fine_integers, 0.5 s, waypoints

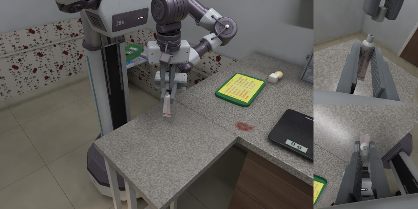R 471 -138 183, 0 0 -100, -59 -81 1, 14. L 474 -138 133, 61 -79 -8, -79 -61 0, 19. Camera 866 -551 536, -59 55 -59, 68 73 0
47109,-13767,18288,29811,-9764,-42,1418,47370,-13833,13285,17463,-8592,16177,1926

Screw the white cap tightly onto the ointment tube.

47061,-13542,18217,29826,-9745,-28,1014,47337,-13855,13304,17442,-8585,16155,1536
